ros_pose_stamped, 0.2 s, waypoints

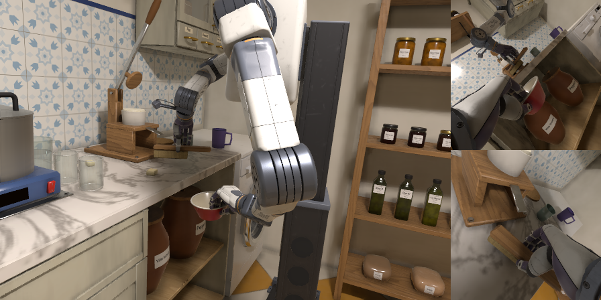R 380 -229 950, 0 0 -100, 44 -90 0, 30, tips 17 24 124, 20 69 125, 3 67 125, -13 65 121, -28 63 109. L 141 -28 812, 53 -39 -76, -49 59 -64, 0, tips 15 -39 124, 20 -54 125, 4 -51 125, -13 -53 121, -27 -50 108. Camera -76 907 1216, 22 -95 -21, -97 -24 7
right_pose: {position: {x: 0.3797, y: -0.2287, z: 0.9495}, orientation: {x: -0.974, y: -0.227, z: -0.001, w: 0.001}}
right_gripper: {position: 0.0295}
right_thumb: {thumb_x: 0.0167, thumb_y: 0.0237, thumb_z: 0.1243}
right_index: {index_x: 0.0200, index_y: 0.0691, index_z: 0.1254}
right_middle: {middle_x: 0.0035, middle_y: 0.0672, middle_z: 0.1253}
right_ring: {ring_x: -0.0127, ring_y: 0.0649, ring_z: 0.1213}
right_little: {little_x: -0.0276, little_y: 0.0632, little_z: 0.1095}
left_pose: {position: {x: 0.1409, y: -0.0280, z: 0.8121}, orientation: {x: -0.345, y: 0.872, z: -0.295, w: 0.185}}
left_gripper: {position: 0.0000}
left_thumb: {thumb_x: 0.0149, thumb_y: -0.0390, thumb_z: 0.1237}
left_index: {index_x: 0.0204, index_y: -0.0538, index_z: 0.1254}
left_middle: {middle_x: 0.0040, middle_y: -0.0514, middle_z: 0.1251}
left_ring: {ring_x: -0.0126, ring_y: -0.0530, ring_z: 0.1208}
left_little: {little_x: -0.0272, little_y: -0.0500, little_z: 0.1084}

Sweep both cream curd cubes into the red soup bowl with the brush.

right_pose: {position: {x: 0.4084, y: -0.1906, z: 0.9593}, orientation: {x: -0.953, y: -0.302, z: -0.001, w: 0.001}}
right_gripper: {position: 0.0146}
right_thumb: {thumb_x: 0.0179, thumb_y: 0.0627, thumb_z: 0.1082}
right_index: {index_x: 0.0206, index_y: 0.0459, index_z: 0.1173}
right_middle: {middle_x: 0.0042, middle_y: 0.0545, middle_z: 0.1203}
right_ring: {ring_x: -0.0121, ring_y: 0.0604, ring_z: 0.1201}
right_little: {little_x: -0.0275, little_y: 0.0632, little_z: 0.1095}
left_pose: {position: {x: 0.1409, y: -0.0276, z: 0.8130}, orientation: {x: -0.345, y: 0.871, z: -0.296, w: 0.186}}
left_gripper: {position: 0.0002}
left_thumb: {thumb_x: 0.0103, thumb_y: -0.0713, thumb_z: 0.1066}
left_index: {index_x: 0.0192, index_y: -0.0301, index_z: 0.1134}
left_middle: {middle_x: 0.0047, middle_y: -0.0424, middle_z: 0.1201}
left_ring: {ring_x: -0.0119, ring_y: -0.0482, ring_z: 0.1185}
left_little: {little_x: -0.0252, little_y: -0.0488, little_z: 0.1079}
